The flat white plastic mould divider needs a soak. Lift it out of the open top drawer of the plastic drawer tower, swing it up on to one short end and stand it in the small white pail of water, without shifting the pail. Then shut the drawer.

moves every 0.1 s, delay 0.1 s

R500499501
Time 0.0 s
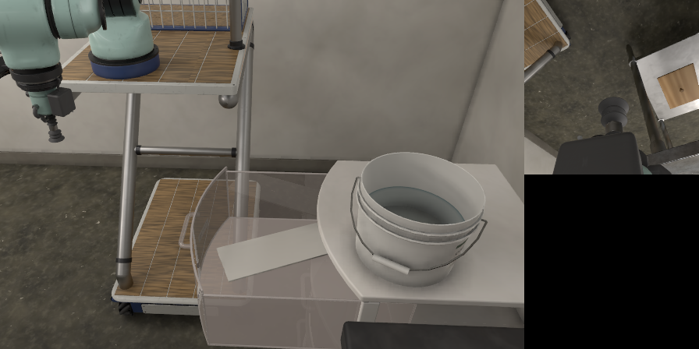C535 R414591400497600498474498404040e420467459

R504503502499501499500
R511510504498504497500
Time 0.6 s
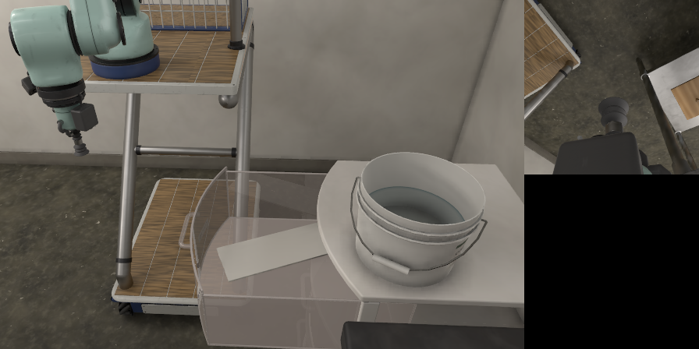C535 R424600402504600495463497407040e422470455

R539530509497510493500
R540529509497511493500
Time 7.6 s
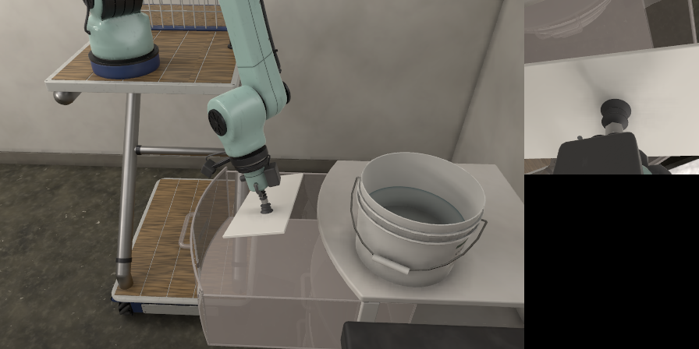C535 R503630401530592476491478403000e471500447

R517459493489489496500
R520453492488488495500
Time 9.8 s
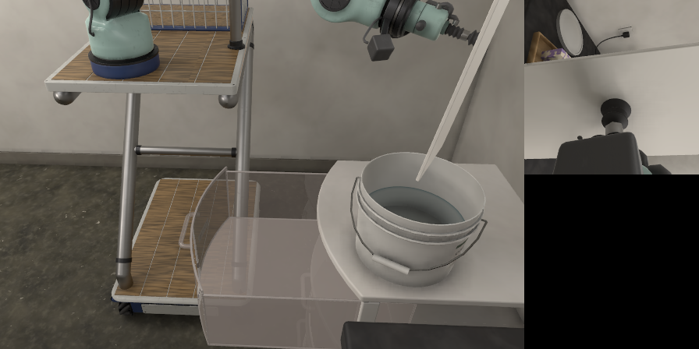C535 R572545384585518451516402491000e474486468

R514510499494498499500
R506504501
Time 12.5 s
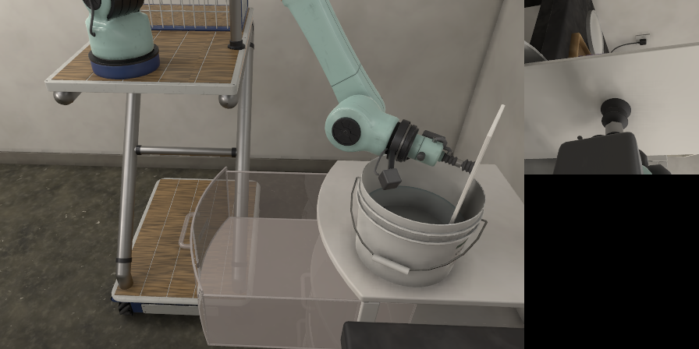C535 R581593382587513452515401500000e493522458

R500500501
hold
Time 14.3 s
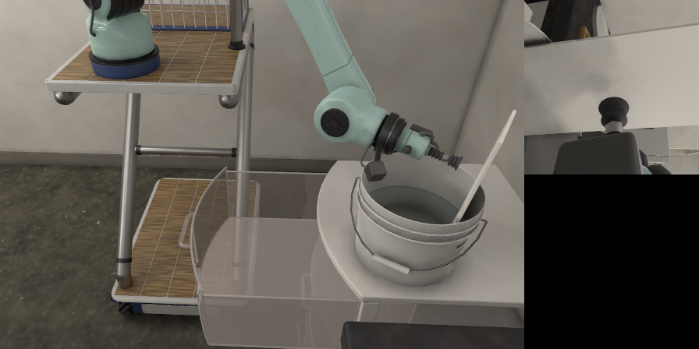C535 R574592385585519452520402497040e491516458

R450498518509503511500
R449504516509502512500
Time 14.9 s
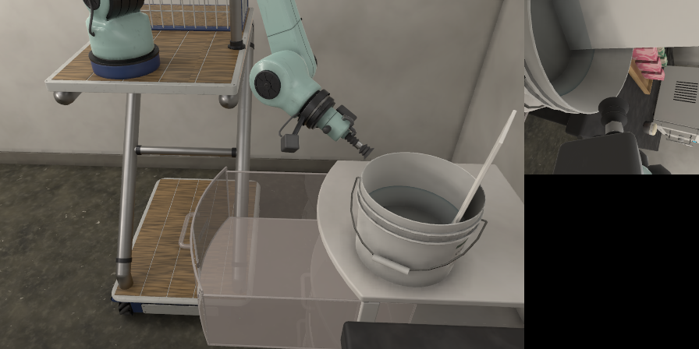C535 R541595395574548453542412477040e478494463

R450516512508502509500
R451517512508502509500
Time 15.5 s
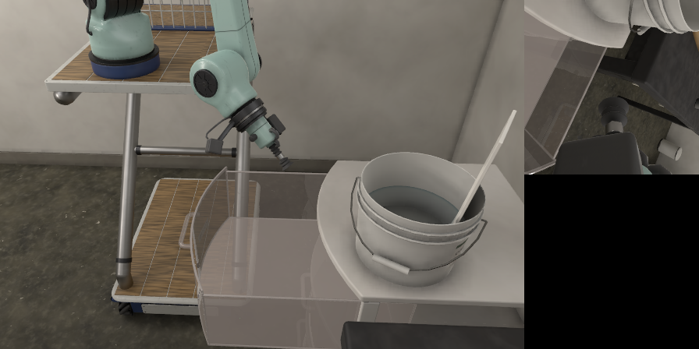C535 R508608403561569460556427460040e468487459

R454522515507501507500
R455523516507501506500
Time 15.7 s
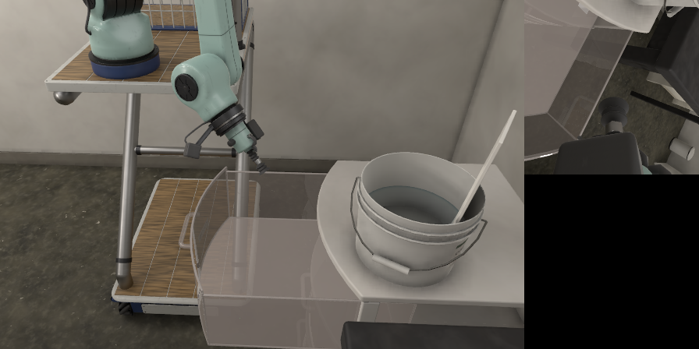C535 R498612406557574463559432456040e466487457

R456525517506501505500
R459527519506501505500
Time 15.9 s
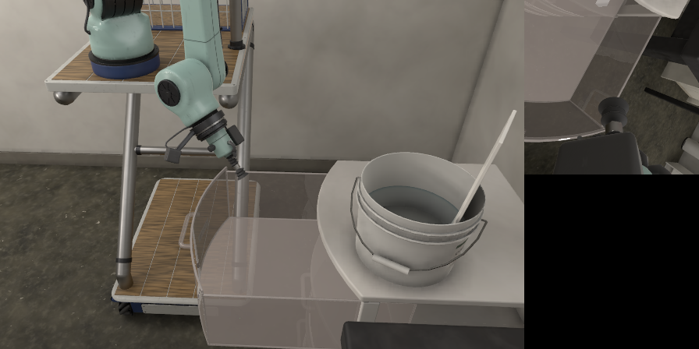C535 R488618409553578466561437452040e463488453

R461529521506501505500
R464530522506501504500
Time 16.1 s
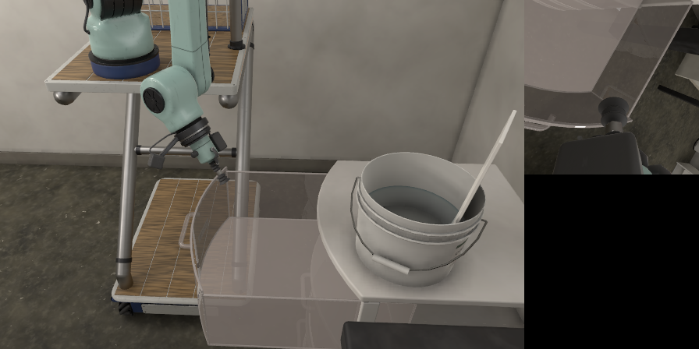C535 R479624414550581470563442449040e462491449

R466533524506500504500
R470535526506500503500
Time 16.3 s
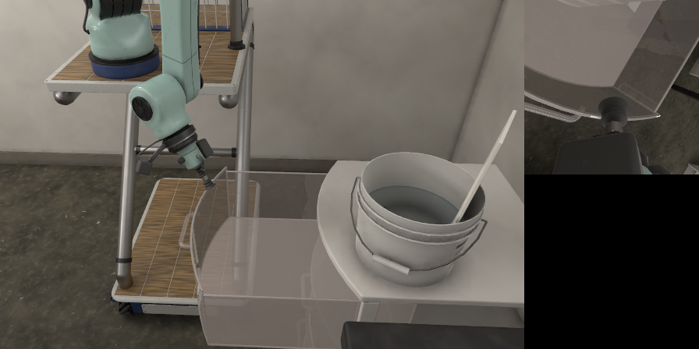C535 R471632419547584473565446446040e462496444

R475537528505500503500
R481537529504500502500
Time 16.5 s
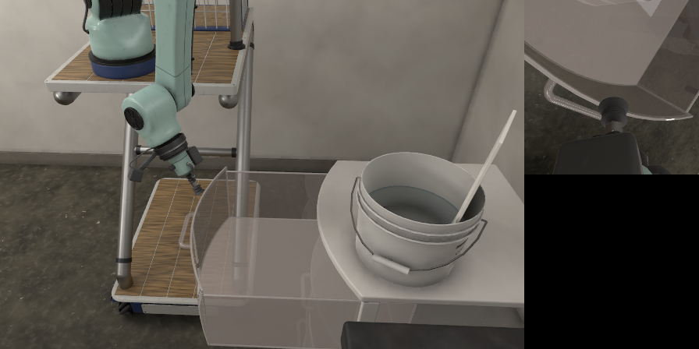C535 R465640424546586477566450444040e463503439

R486536528504499501500
R491530524503499501500
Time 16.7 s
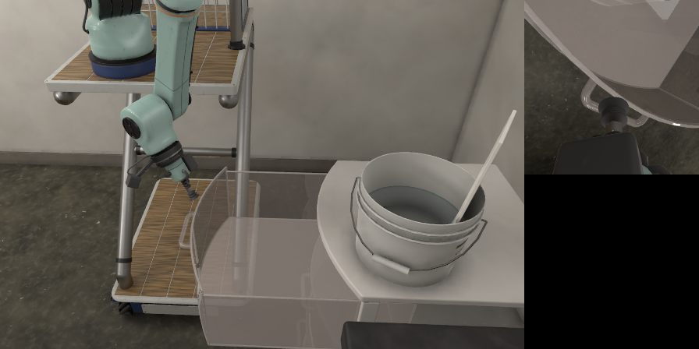C535 R461648431544587480567453442040e466512435

R495521517502500501500
R498511510
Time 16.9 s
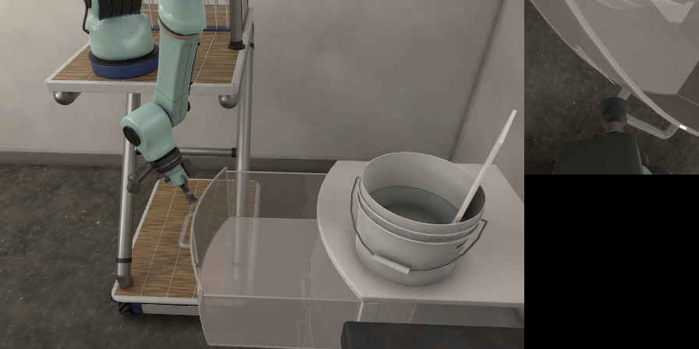C535 R460655435544588482567454442040e468521432

hold
R500500501
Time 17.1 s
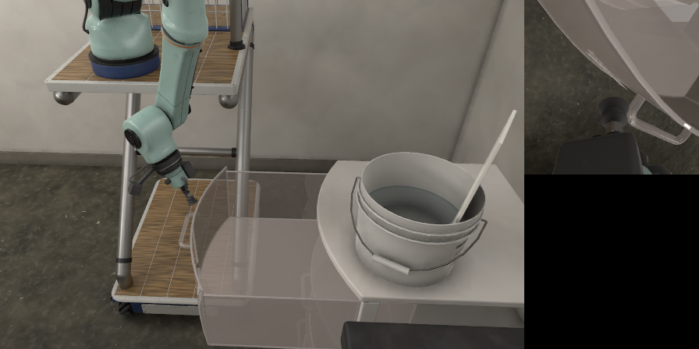C535 R459656437544588482567455441040e469525431

hold
hold
R505498501500500499500
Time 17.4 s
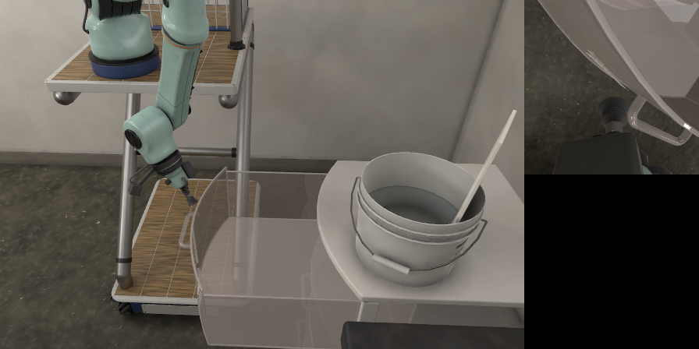C535 R459657437544588482567455441040e469525431

R512499501499500498500
R519499500499499497500
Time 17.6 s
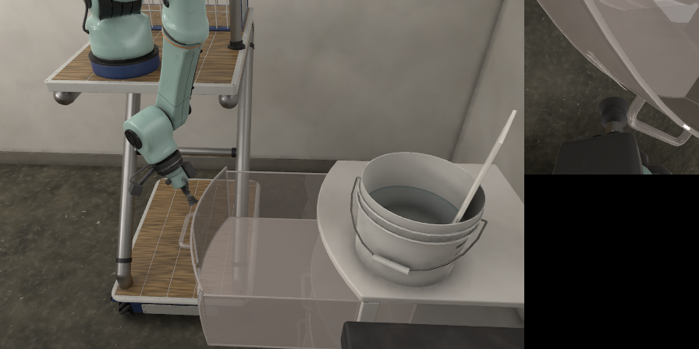C535 R460656437544588482567455441040e469525431

R524499499499499496500
R535498499498500495500
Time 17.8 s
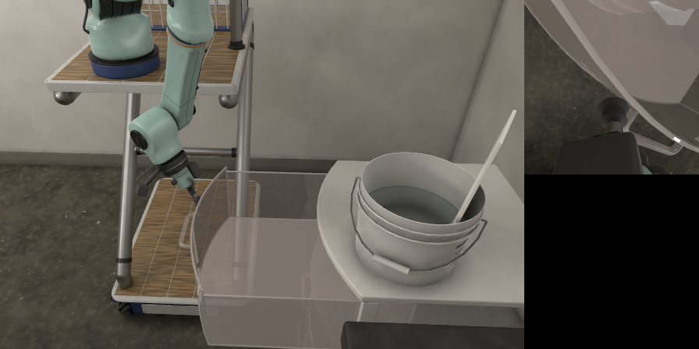C535 R464657437546587482566453442040e470525432

R545499499498500493500
R550499498498499492500
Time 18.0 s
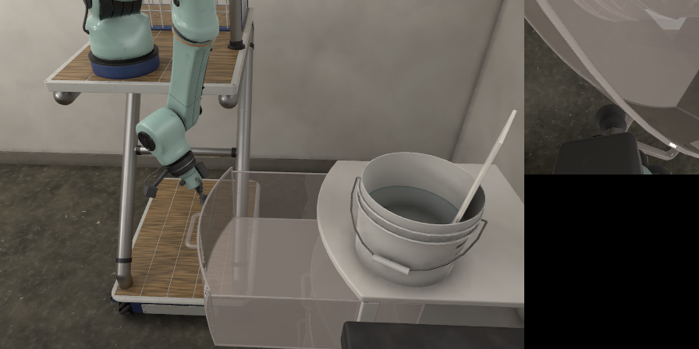C535 R471656436549585481565450443040e473524434

R550499498497499493500
R551499498497500493500
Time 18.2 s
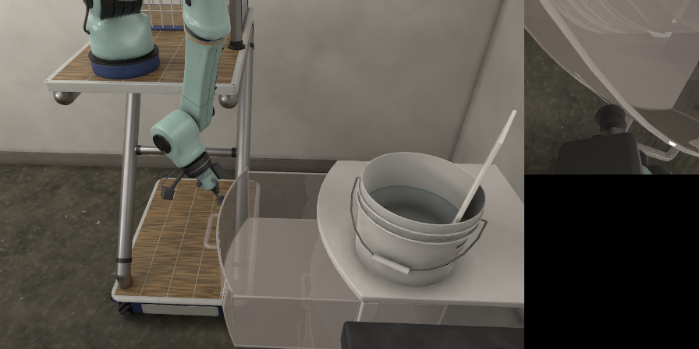C535 R481657436554582480562445444040e476525436

R551499498498500492500
R551498499498499492500
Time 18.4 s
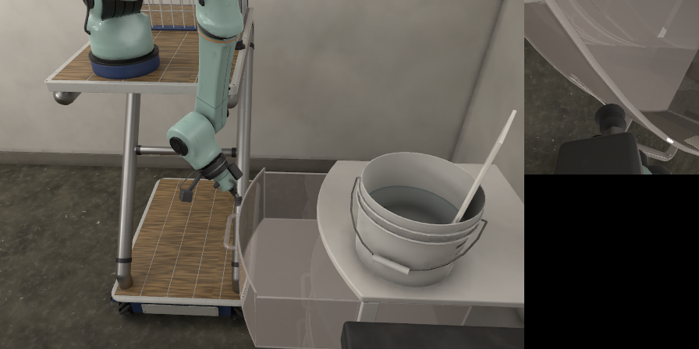C535 R491657435558579478559441445040e479525439

R551498499498499492500
R551499499498500492500
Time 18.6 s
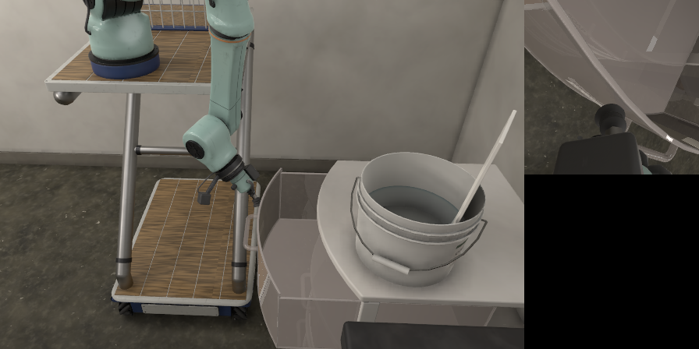C535 R502657435562575478556437446040e482526442

R550499498497500492500
R546498499497499493500
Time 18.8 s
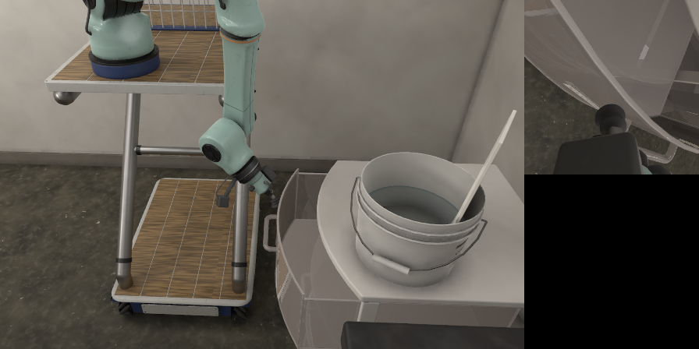C535 R512657435567571477552433447040e485528444

R539498499498499494500
R532498500499500495500
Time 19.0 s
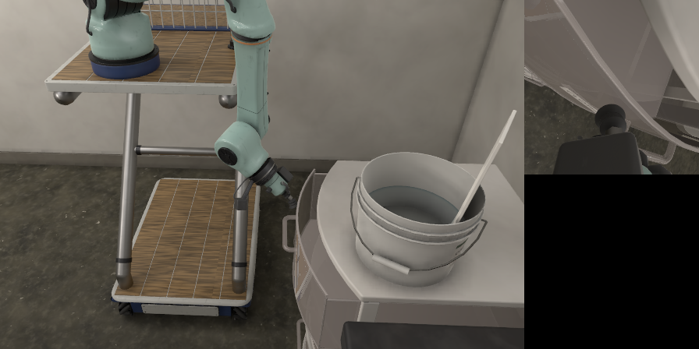C535 R522657434570567476549430448040e487529446

R525498500499500496500
R519498500
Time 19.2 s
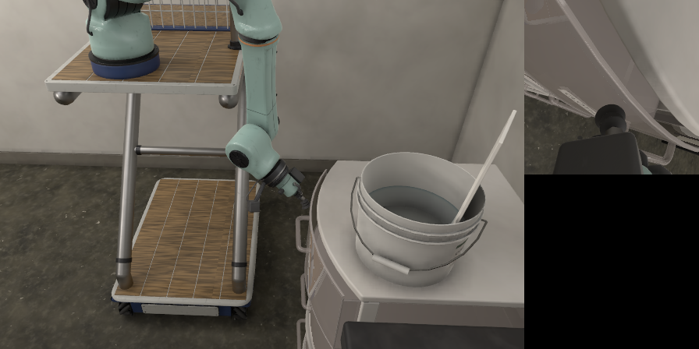C535 R529657434573564475546428449040e489531447

R513498500499500498500
R508498501
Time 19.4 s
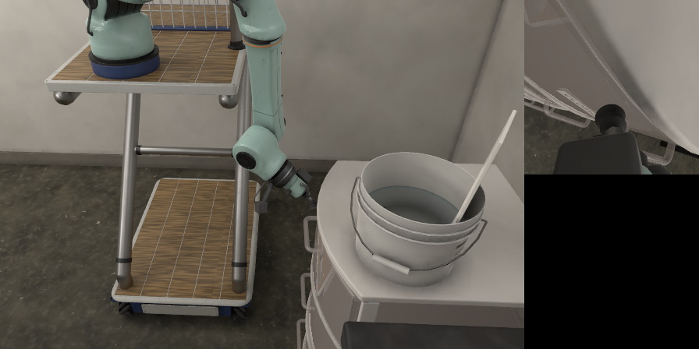C535 R532657434574563475545427449040e490532448

hold
hold
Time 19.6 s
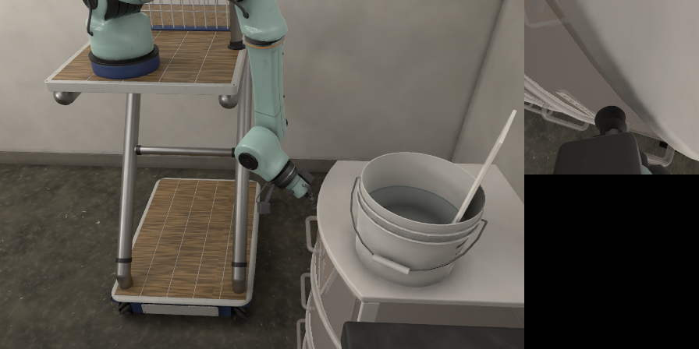C535 R533657434574562474544426449040e490532448

R497494502500499500500
R489491502500500502500
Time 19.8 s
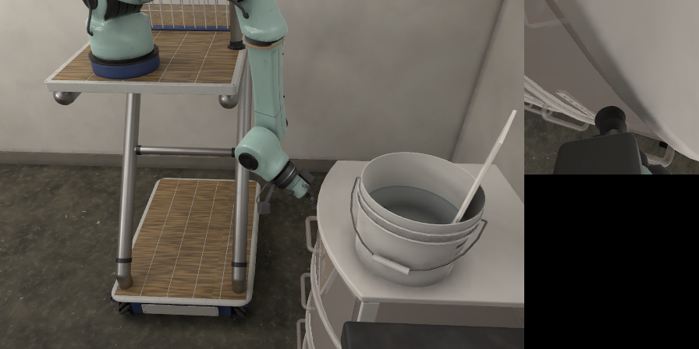C535 R533657434574562475544426449040e490532448

R480487501500501504500e492483498
R473484501501501506500
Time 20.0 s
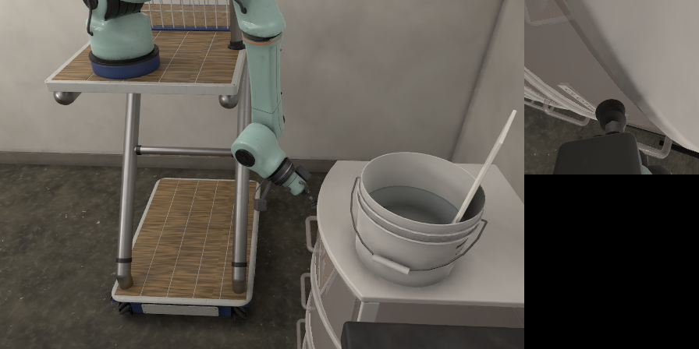C535 R530655434573563475546427449040e490530448

R469480502502501508500
R469475502502501510500
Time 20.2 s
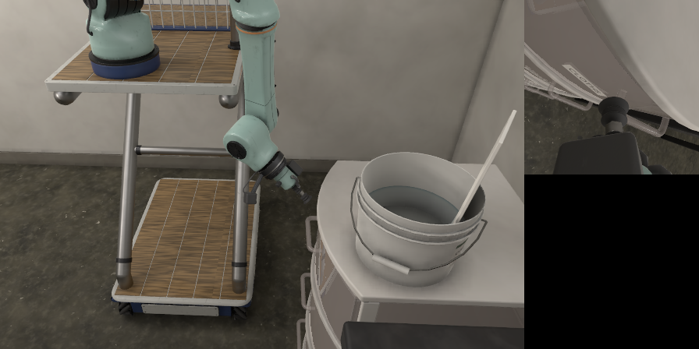C535 R524651434570567475549430448040e487525448

R473474502502502510500
R478475502502502509500
